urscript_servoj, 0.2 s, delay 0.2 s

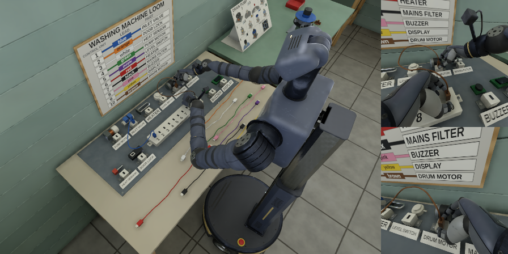R joints 38 26 -31 50 81 -35 0, 698 -223 50, 12 66 -74, 99 -13 4, 12, tips 17 27 124, 17 65 125, 7 44 65, -10 42 57, -22 41 52. L joints 33 0 -61 71 12 -37 72, 544 -186 52, -1 -63 -78, -99 9 -6, 17, tips 15 -24 124, 15 -69 125, 7 -43 71, -10 -41 63, -22 -39 57. Torso joints 782. Base. Camera 20 695 1194, 31 -50 -81, -83 -56 3
servoj([0.6608, 0.4520, -0.5463, 0.8750, 1.4194, -0.6090, 0.0058]) # right
rq_move(223) # right
set_thumb([0.017, 0.027, 0.124]) # right
set_index([0.017, 0.065, 0.125]) # right
set_middle([0.007, 0.044, 0.065]) # right
set_ring([-0.010, 0.042, 0.057]) # right
set_little([-0.022, 0.041, 0.052]) # right
servoj([0.5842, -0.0031, -1.0603, 1.2330, 0.2007, -0.6399, 1.2496]) # left
rq_move(211) # left
set_thumb([0.015, -0.024, 0.124]) # left
set_index([0.015, -0.069, 0.125]) # left
set_middle([0.007, -0.043, 0.071]) # left
set_ring([-0.010, -0.041, 0.063]) # left
set_little([-0.022, -0.039, 0.057]) # left
set_torso([0.782])
set_base([0.000, 0.000, 0.0000])

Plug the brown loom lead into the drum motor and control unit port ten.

servoj([0.6560, 0.5138, -0.5508, 0.9493, 1.4159, -0.6386, 0.0636]) # right
rq_move(212) # right
set_thumb([0.015, 0.026, 0.125]) # right
set_index([0.015, 0.070, 0.126]) # right
set_middle([0.006, 0.044, 0.073]) # right
set_ring([-0.010, 0.040, 0.062]) # right
set_little([-0.021, 0.039, 0.057]) # right
servoj([0.5861, 0.0358, -1.0527, 1.3113, 0.2221, -0.6865, 1.2450]) # left
rq_move(213) # left
set_thumb([0.015, -0.025, 0.124]) # left
set_middle([0.006, -0.043, 0.074]) # left
set_ring([-0.010, -0.041, 0.065]) # left
set_little([-0.022, -0.040, 0.058]) # left
set_base([0.000, 0.000, 0.0001])
